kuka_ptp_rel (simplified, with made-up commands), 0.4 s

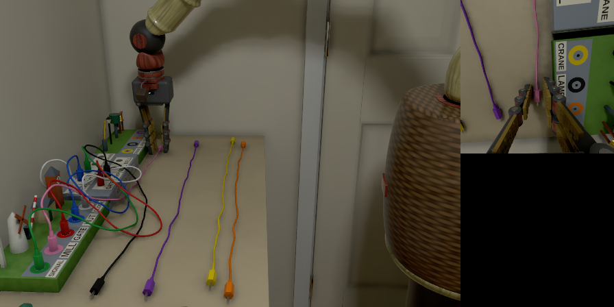R joints 11 48 31 54 -7 46 79, 749 -160 22, 0 -9 -100, 100 8 0, 21. Torso joints 251. Base. Camera 342 902 433, 19 -91 -36, -98 -20 -1

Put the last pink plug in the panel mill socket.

GRIP(0.3)
